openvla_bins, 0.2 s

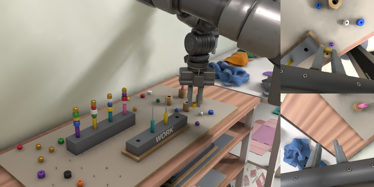R 299 -182 1284, 0 92 38, -97 9 -22, 30. L 184 32 1014, -1 92 40, 100 2 -2, 19. Base. Camera 521, 0 -92 -39

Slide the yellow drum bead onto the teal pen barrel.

128 128 128 128 128 128 69 114 115 96 127 139 131 30 128 128 128
